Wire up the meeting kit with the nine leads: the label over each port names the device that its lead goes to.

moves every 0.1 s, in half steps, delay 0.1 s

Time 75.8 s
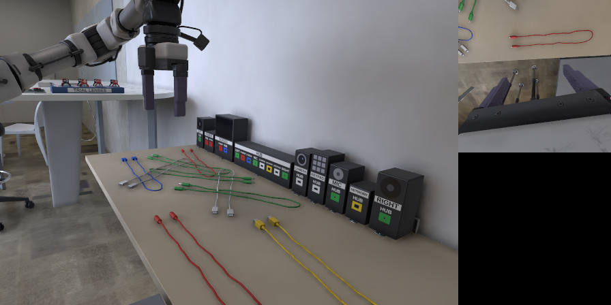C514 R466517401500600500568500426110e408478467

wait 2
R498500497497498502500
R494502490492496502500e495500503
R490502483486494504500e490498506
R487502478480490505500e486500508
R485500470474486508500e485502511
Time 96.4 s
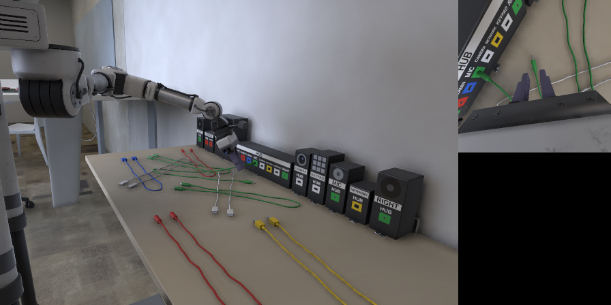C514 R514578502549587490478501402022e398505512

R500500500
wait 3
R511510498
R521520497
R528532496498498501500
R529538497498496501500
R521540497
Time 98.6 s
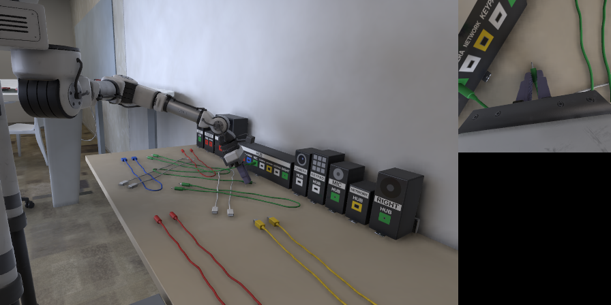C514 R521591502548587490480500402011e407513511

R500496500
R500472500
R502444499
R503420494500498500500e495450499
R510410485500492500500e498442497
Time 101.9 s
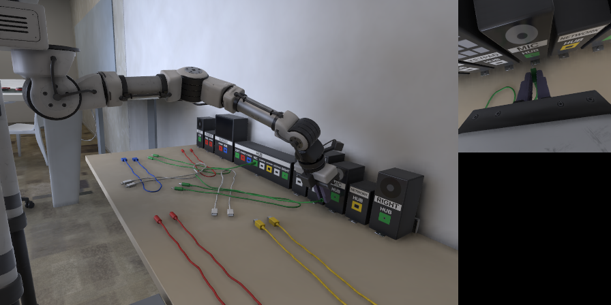C514 R573581445543586528554500416011e472505471

R510498506
R510500506
R510500506
R510500506
R510498506
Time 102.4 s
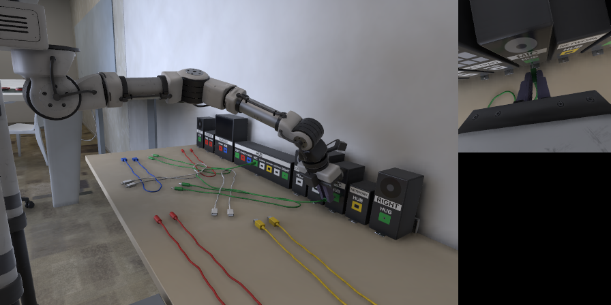C514 R576581447543586528554500416011e473506470

R510500506
R511500507
R512498509
R515498510
R515498510
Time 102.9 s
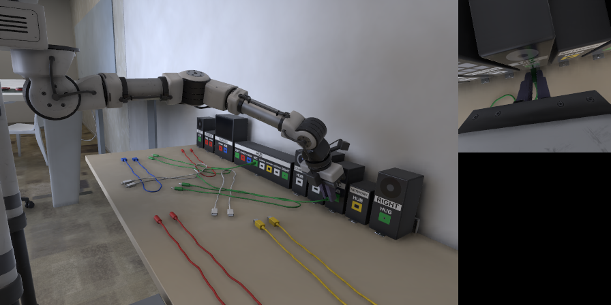C514 R577581448543586527554500416011e474507469

R519500512
R522500515
R522500515
R522498515
R501500502501500497500
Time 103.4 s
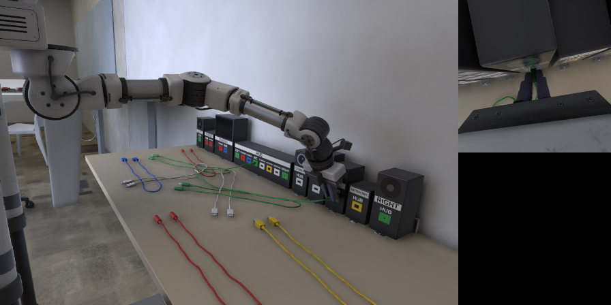C514 R579581449541587527554501416011e475508467

hold
hold
hold
hold
hold
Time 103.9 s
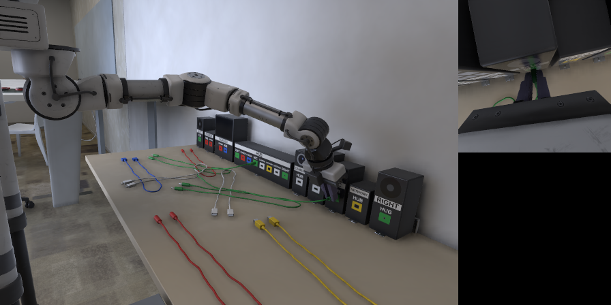C514 R579581449542586527554500416011e474508468

R500498500501500497500
R497498499
R496498498
hold
hold
R500498500
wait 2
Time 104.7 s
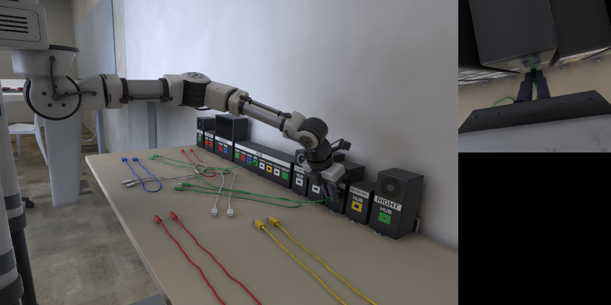C514 R579581449543586527554500416011e474508469

hold
R500498500500500500515
hold
hold
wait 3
R494494497
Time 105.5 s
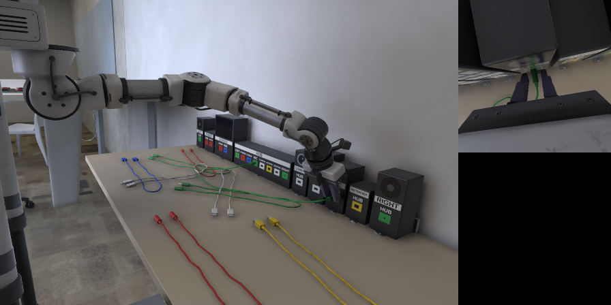C514 R579581449543586527554500416026e474508469

R485472490
R474452483502496499500
R462446478500482500500
R453456474500466500500e501458490
R448470470501450502500
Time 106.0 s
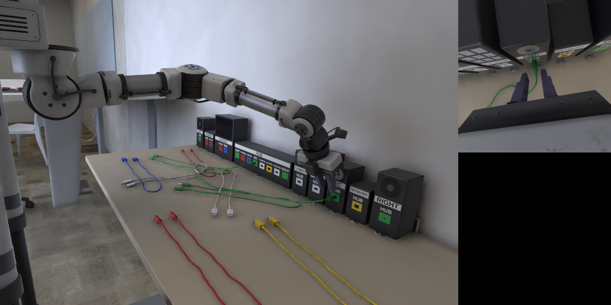C514 R571571444540586533564499423026e472500470

R443480466501440502500
R438490464500432500500
R437496463500430500500e521500460
R435500459499432503500e523502456
R435500459499432503500e521508460
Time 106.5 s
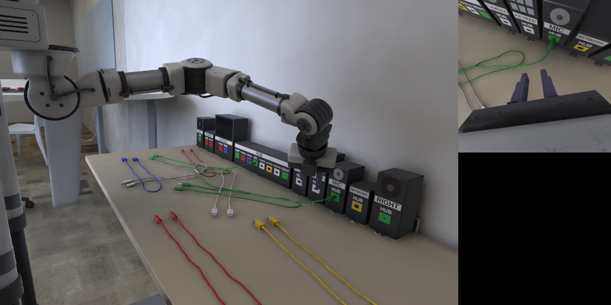C514 R555568435515586549596499472026e477498461

R435504459500432500500e520512463
R437508460500432500500e515518470
R439512459500434500500e512502470
R445520465498442501500e509484472
R455530475500456500500e508486477
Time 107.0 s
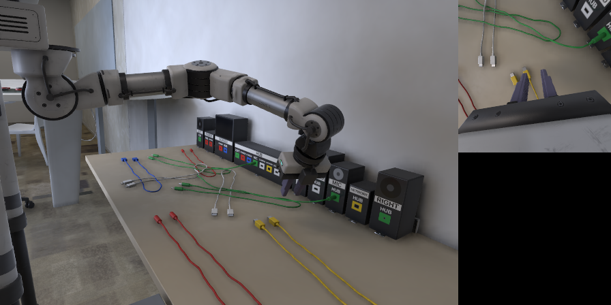C514 R539571424485586548595500530026e481499453

R469540486500472500500e506508490
R484540496498486501500e503520501
R496530500498496501500e503518501
hold
R500504500
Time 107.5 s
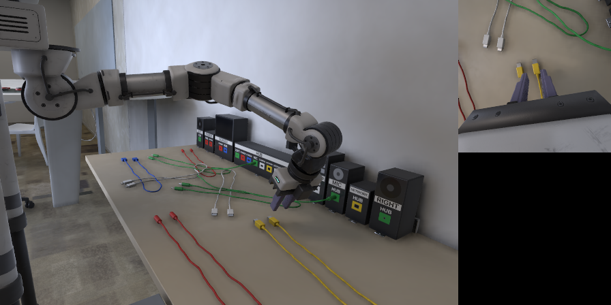C514 R535578422479586545591500542026e482502451

hold
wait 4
R499512505
R496524514
R494536517
R496540516
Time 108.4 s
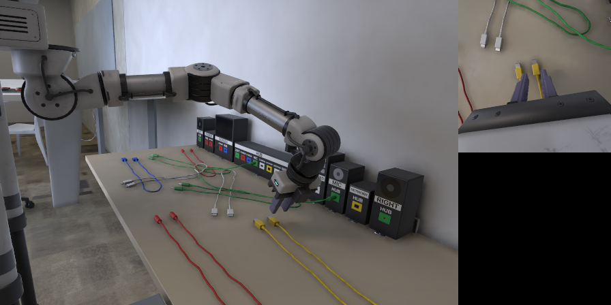C514 R534582424479587545591500542026e481504453

R497540511
R497534506
R498524504e502506496
R498516501e502504496
R500508500e502502496
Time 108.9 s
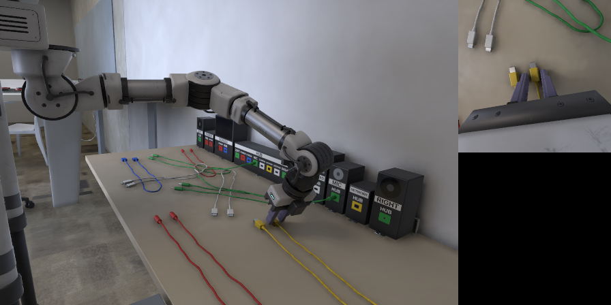C514 R533590426479586545591500542026e481508454

hold
hold
R500498500
R500498500500500500475
hold
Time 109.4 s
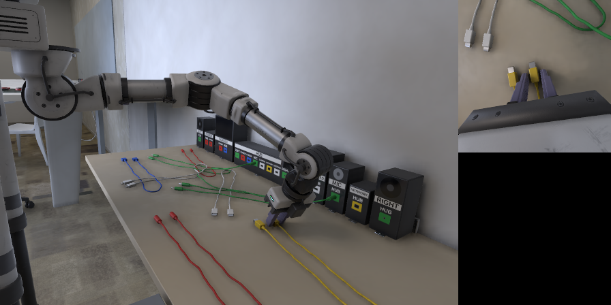C514 R533591426479587545591500542026e481508454

hold
hold
hold
hold
R500496500
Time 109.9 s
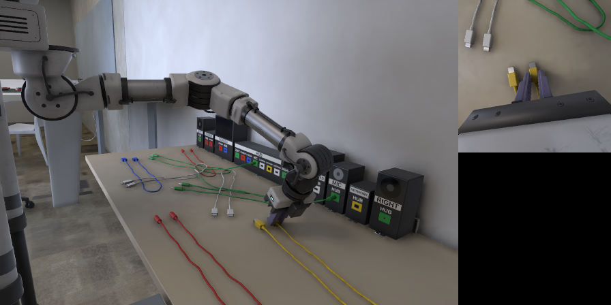C514 R533591426479586545591500542015e481508454

R500476500
R503454501500502500500
R513444502500516500500
R524446502502534499500
R542456501503550501500e498464492
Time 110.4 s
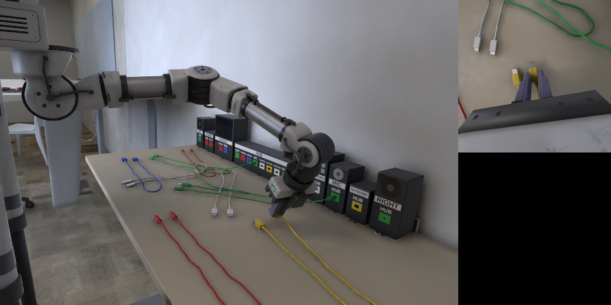C514 R535582427483587547594500535015e480502455

R557468502501560502500e499472491
R567480500500566500500e499476494
R571490498500568500500
R572494497502570499500
R572496497501568497500e494494510
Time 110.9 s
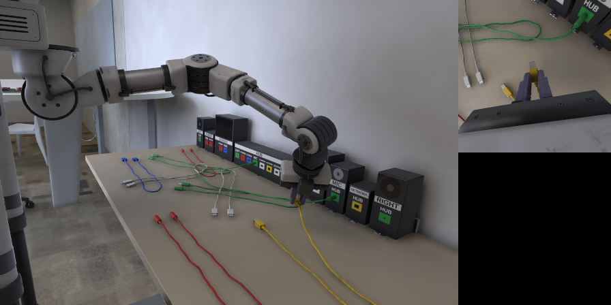C514 R551575427510586550598501479015e480497453

R571498498499568498500e493494516
R571500498500568500500e492500518
R571506498500568500500e493510520
R570512501499564498500e495516519
R566522510499544498500e499528510
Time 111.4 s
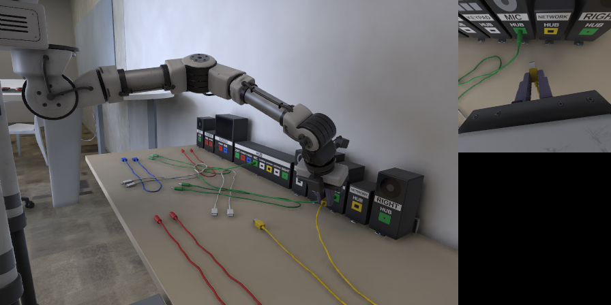C514 R570575426538585535567501426015e479498457

R560530520499522498500e508536493
R543530519500510500500
R527522514
R510512506
hold
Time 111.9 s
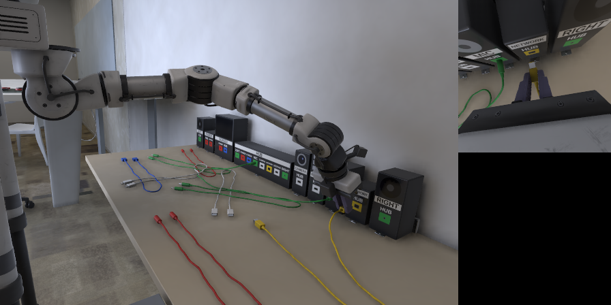C514 R582581430544585528554500416015e481505455

hold
hold
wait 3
R503500501
R507498500499500498500
R512498500499502498500
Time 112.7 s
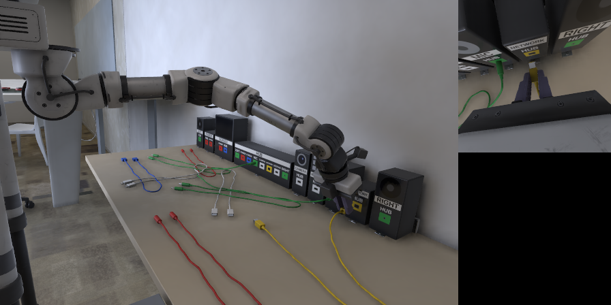C514 R582582430544585529554500416015e481505455

R512498505
R510498506
R510498506
R510500506
R510500506
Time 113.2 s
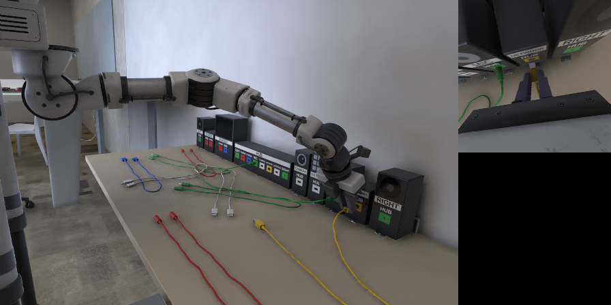C514 R585581431545585528554500416015e481507454

R510500506
R510500506
R511500507
R512500509
R512500509
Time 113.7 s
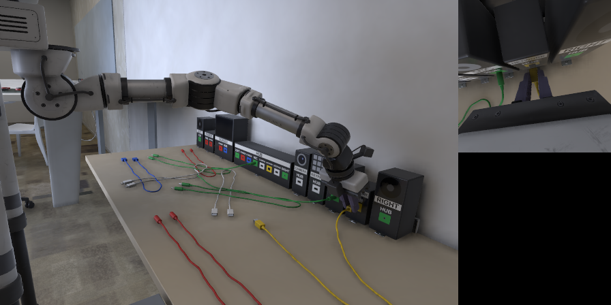C514 R587581433544585528554500416015e482508452

R515500510501500497500
R519500512
R520500514
R519500512
R522500515
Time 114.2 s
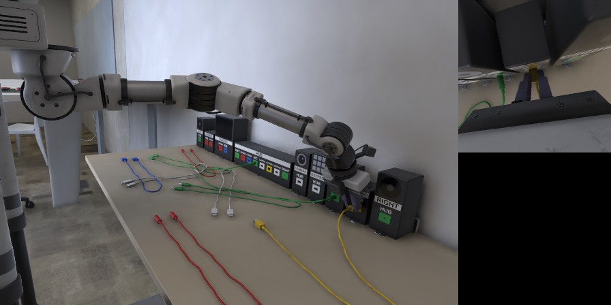C514 R588581433543586527554500416015e482509451

R503504501500500500500
R501502502501500497500
hold
hold
R504502502
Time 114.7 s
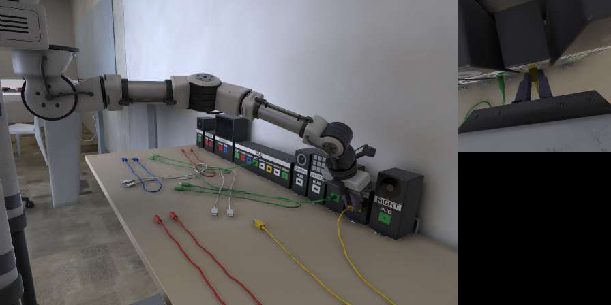C514 R588581433543586528554500416015e482509452

hold
R504502502501500497500
R501500502
R498500501501500497500
R497500499
hold
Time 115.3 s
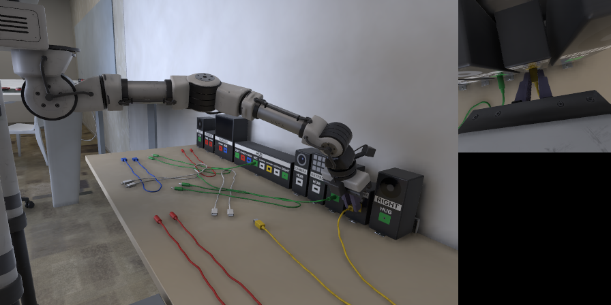C514 R588581433545585528554499416015e482509452

hold
R497500499500500500515
hold
hold
hold
hold
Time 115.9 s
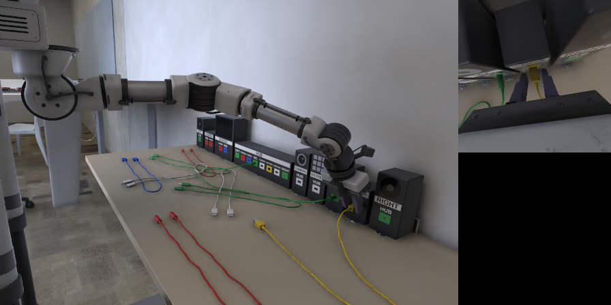C514 R588581433545585528554499416030e482509453

hold
R496488498
R485466490
R465448483500494500500e487454521
R443444478500484500500e486442520
R422454478501466502500e486448512
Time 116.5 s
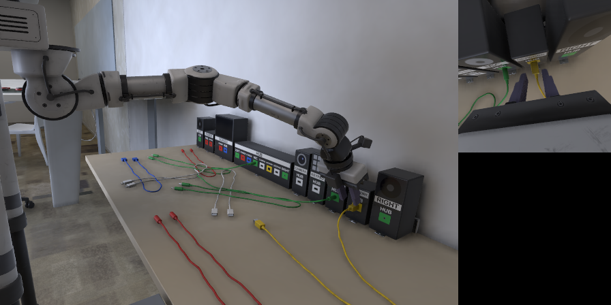C514 R581572430544585530558499418030e480500456

R405470476499444503500e495460496
R394486476499428503500e499472487
R389494476499424503500e505482481
R388500475499422503500e504492484
R388502475499422503500e505498485
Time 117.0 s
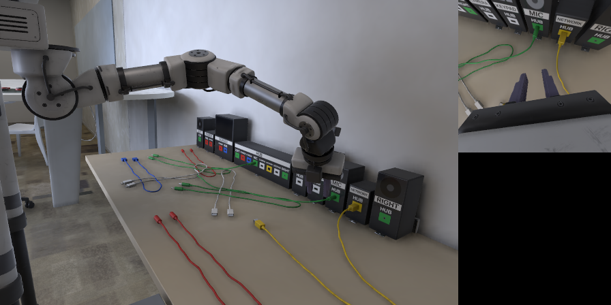C514 R554568424519586548594499465030e479493454

R387506473499422503500e503506494
R388510475498424501500e503510501
R398520476498434501500e501514506
R418534483499452503500
R444544491499470503500
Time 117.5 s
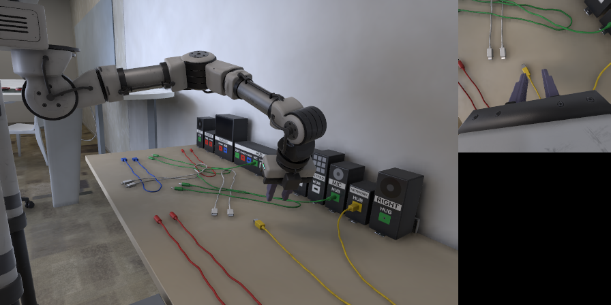C514 R528572418489587549597499524030e479496455

R472544500
R490534503500496500500
hold
R500504500
hold
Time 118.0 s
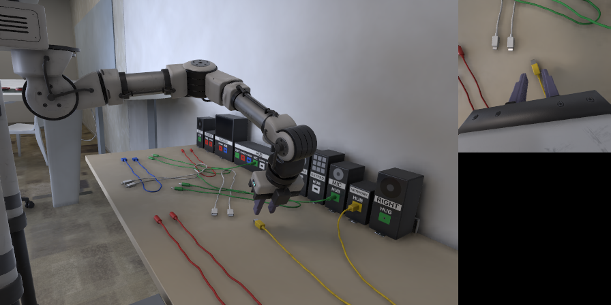C514 R524579418485587548596500530030e479500456

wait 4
R499510505
R500522512
R498536517
R497542515e498516508
R497538511e501514502
